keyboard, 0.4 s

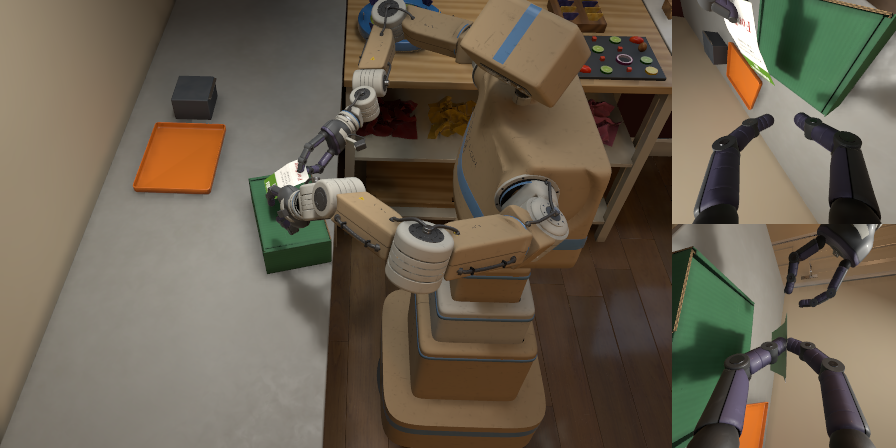R -77 1017 1046, -62 22 -75, -27 -96 -6, 0, tips 0 -4 145, 0 8 146. L -132 1013 915, -42 72 55, 43 69 -58, 23, tips 0 20 146, 0 -20 147. Base. Camera 1219, 0 76 65, 100 0 0

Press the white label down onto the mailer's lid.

R> f54 w2 i1 l3 L> a20 f40 w63
